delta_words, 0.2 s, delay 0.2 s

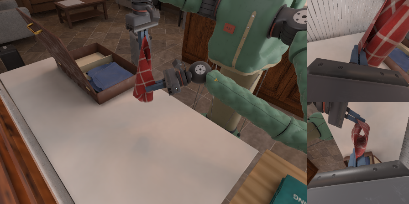R -35 313 658, 0 100 0, -73 0 -69, 2. L -14 456 589, -95 31 -8, -9 0 100, 2. Base. Camera 736, 1 67 74, 100 -1 0

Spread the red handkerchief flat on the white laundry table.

R right 0 close 2 L right 0 close 1 B500500500
